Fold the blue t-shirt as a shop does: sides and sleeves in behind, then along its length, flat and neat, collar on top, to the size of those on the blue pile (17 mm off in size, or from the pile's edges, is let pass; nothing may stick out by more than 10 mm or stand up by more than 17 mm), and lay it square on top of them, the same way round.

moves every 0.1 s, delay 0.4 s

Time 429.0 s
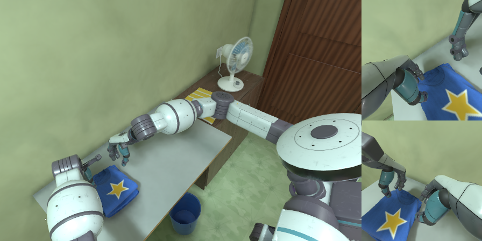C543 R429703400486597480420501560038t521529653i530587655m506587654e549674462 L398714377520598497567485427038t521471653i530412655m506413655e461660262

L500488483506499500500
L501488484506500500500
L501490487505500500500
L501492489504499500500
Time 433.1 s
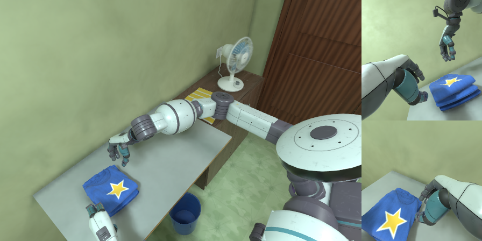C543 R429703400486597480420501560038t521529653i530587655m506587654e549675462 L423708338461570560551571450038t521471653i530413655m506413655e508670192

L511510490507500509500
L512510490508500509500
L511510491507500509500
L510509492506500508500
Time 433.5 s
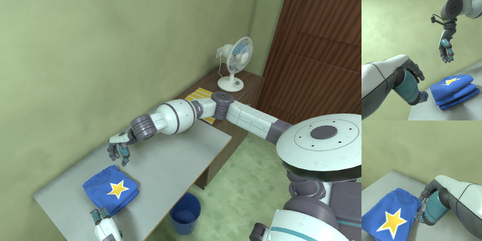C543 R429703400486597480420501560038t521529653i530587655m506587654e549675462 L426710335455562565544578456038t521471653i530413655m506413655e512671190

L509509493506500507500
L508509494505500507500
L507508495505500506500
L506507496504500505500
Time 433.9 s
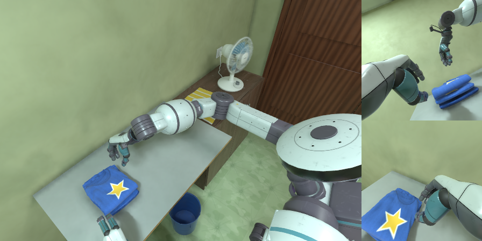C543 R429703400486597480420501560038t521529653i530587655m506587654e549675462 L431714331448548570533588465038t521471653i530413655m506413655e514672188

L505505496503500504500
L503504497
L502503498501500501500
L501501500501500501500
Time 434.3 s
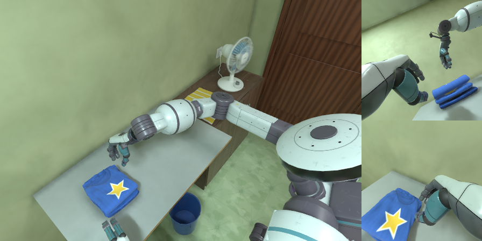C543 R429703400486597480420501560038t521529653i530587655m506587654e549675462 L434717328443537573524593472038t521471653i530413655m506413655e514673188

hold
hold
hold
R503499501t500498500i500502500m500502500 L500499500t501502501i500498500m500499500
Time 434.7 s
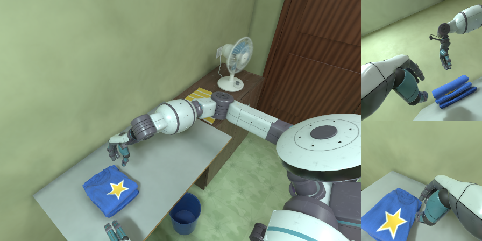C543 R429703400486597480420501560038t521529653i530587655m506587654e549675462 L435718327442534574521594474038t521471653i530413655m506413655e513673189

R506499503t500495500i500505500m500505500 L501498500t501505501i500495500m500495500
R510498506501500501500t500492500i500508500m500508500 L502497500499500499500t500508500i500492499m500492499
R514496509t500490500i500510500m500510500 L502495499t500510500i500490500m500490500
R520495511501500501500t500489500i500511500m500511500e515497515 L503494499499500499500t500511500i500489500m500489500e510502496
R524495513501500502500t500489500i500511500m500511500e521496519 L504493499499500498500t500511500i500489500m500489500
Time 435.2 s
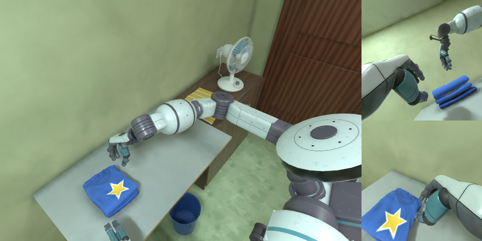C543 R429703400486597480420501560038t521529653i530587655m506588654e549675462 L435718327442533574521594474038t521471653i530413655m506413655e513673189

R527494515502500502500t500489500i500511500m500511500 L504491500499500498500t500511500i499489500m500489500
R530493517502500502500t500489500i500511500m500511500 L505491500499500498500t500511500i499489500m500489500
R532493518502500502500t500489500i500510500m500510500 L505490500498500498500t500511500i500489500m500489500
R534492519t500489500i500510500m500510500 L505489499498500498500t500511500i500490500m500490500
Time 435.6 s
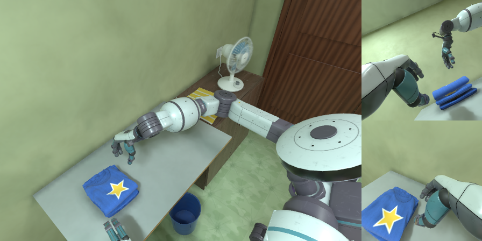C543 R435701403485597481420499560061t521518653i530599655m506599655e554675467 L436716327442535574522594473061t521482654i530401655m506401655e515673188

R535492520502500501500t500489500i500510500m500510500e533496523 L506489499498500498500t500511500i500490500m500490500
R536492520502500502500t500489500m500511500e534496522 L505489499498500498500t500511499i500490500m500489500
R537491520502500502500t500490499i500508499m500511500e537496522 L505488499498500498500t500510498m500489500
R537491520502500502500i500507499e537497520 L506488499499500498500i500494499
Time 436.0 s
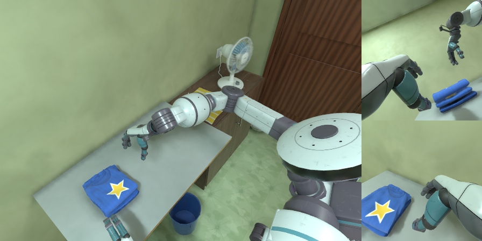C543 R447699410481597484421494560089t521504653i530613655m505613655e565675476 L438713327443538573525592471089t521496654i530387655m506387655e519673185

R536491520502500502500e537497518 L506489499499500498500i500497499
R535492520502500502500e537498516 L505489499498500498500
R532492519502500501500e535496514 L504490499498500498500
R530493517502500501500 L505491500499500498500
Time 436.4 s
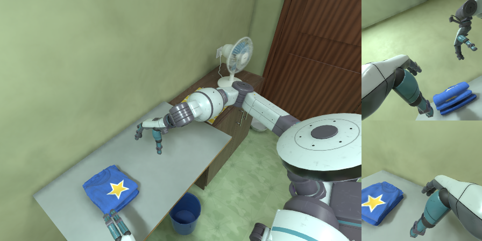C543 R463695418477596487421490560117t521489653i530625655m505627655e580674485 L440708326445542572528591469117t521511653i530373655m505373655e524673183

R528494515502500501500 L505492500499500498500
R525495514501500501500 L504493499
R521495512501500501500 L503493499499500499500e506502497
R517496509 L502495500e505503498
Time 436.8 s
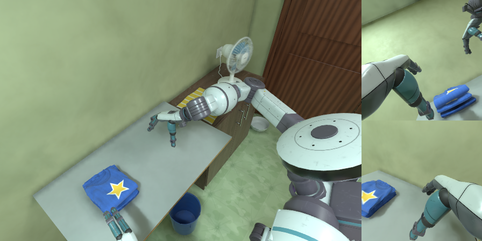C543 R478691427473596490422485560119t521486652i530628654m505630655e596672492 L443703326446546571531589466119t521514652i530372654m505370655e528672181

R511498506501500500500 L501496500499500499500
R506499504 L501498500
R503499503
hold
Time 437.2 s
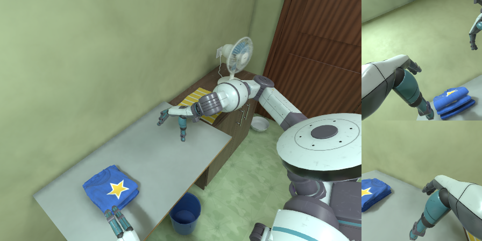C543 R489689433471595492422481560119t521486652i530628654m505630655e608672495 L444700325447548570533588465119t521514652i530372654m505370655e531672179

R500500500
hold
hold
hold
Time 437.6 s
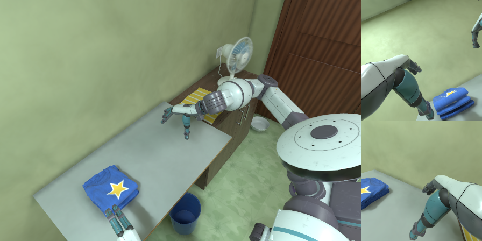C543 R492688435471595493422481560119t521486652i530628654m505630655e613672496 L445699326447549570534587464119t521514652i530372654m505370655e532673179

hold
hold
hold
hold
